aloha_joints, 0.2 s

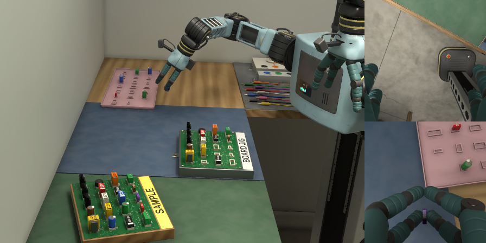R joints 108 88 -97 128 -111 91 -17, 443 -399 109, 40 -29 -87, -58 -82 1, 0, tips 19 -9 130, 19 6 129, -19 8 132, -19 -10 132. L joints 169 47 -146 73 -51 115 -80, 403 402 355, 0 0 -100, 0 -100 0, 112, tips 19 66 131, 19 -66 131, -19 -66 131, -19 66 131. Torso joints 634. Base. Camera 1200 1217 755, -42 -81 -40, -90 44 5
[2.943, 0.819, -2.550, 1.275, -0.889, 2.004, -1.403, 1.00, 0.019, 0.066, 0.131, 0.019, -0.066, 0.131, -0.019, -0.066, 0.131, -0.019, 0.066, 0.131, 1.892, 1.538, -1.688, 2.240, -1.941, 1.588, -0.291, 0.00, 0.019, -0.009, 0.130, 0.019, 0.006, 0.129, -0.019, 0.008, 0.132, -0.019, -0.010, 0.132, 0.634, 0.000, 0.000, 0.000]

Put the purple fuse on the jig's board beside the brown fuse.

[2.943, 0.818, -2.551, 1.273, -0.888, 2.005, -1.404, 1.00, 0.019, 0.066, 0.131, 0.019, -0.066, 0.131, -0.019, -0.066, 0.131, -0.019, 0.066, 0.131, 1.908, 1.484, -1.702, 2.304, -1.900, 1.514, -0.365, 0.00, 0.019, -0.008, 0.129, 0.019, 0.004, 0.128, -0.019, -0.002, 0.128, -0.019, 0.000, 0.127, 0.633, 0.000, 0.000, 0.000]
